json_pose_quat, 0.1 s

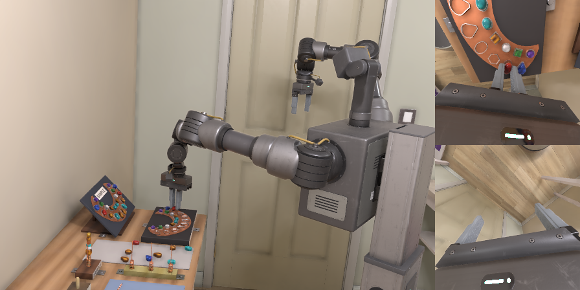R 479 -445 384, 0 0 -100, 0 100 0, 110. L 643 159 46, 0 0 -100, 98 21 0, 14. Base. Camera -429 1326 670, 59 -77 -23, -78 -62 7
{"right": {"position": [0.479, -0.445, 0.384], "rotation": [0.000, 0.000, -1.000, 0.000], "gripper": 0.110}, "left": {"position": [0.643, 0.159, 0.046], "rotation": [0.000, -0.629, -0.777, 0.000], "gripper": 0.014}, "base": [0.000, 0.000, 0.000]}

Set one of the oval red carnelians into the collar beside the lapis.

{"left": {"position": [0.643, 0.159, 0.045], "gripper": 0.000}}
